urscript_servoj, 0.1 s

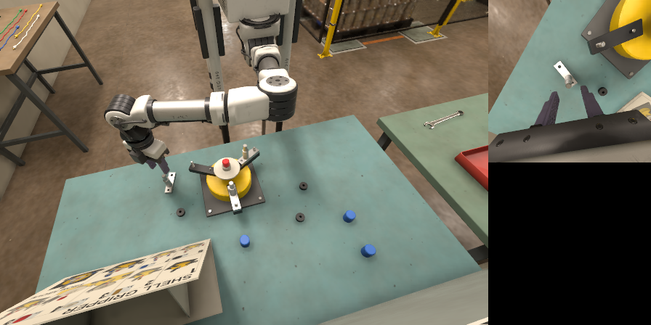R joints 4 99 88 100 81 91 -66, 540 -416 123, 0 1 -100, 62 79 1, 42. Torso joints 642. Base. Camera 998 -224 679, -58 10 -81, 24 97 -5
servoj([0.0696, 1.7306, 1.5423, 1.7433, 1.4112, 1.5810, -1.1476])
rq_move(157)
set_torso([0.642])
set_base([0.000, 0.000, 0.0000])

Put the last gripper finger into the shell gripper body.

servoj([0.0740, 1.7091, 1.5634, 1.7482, 1.4369, 1.5554, -1.1278])
set_base([0.000, 0.000, 0.0001])
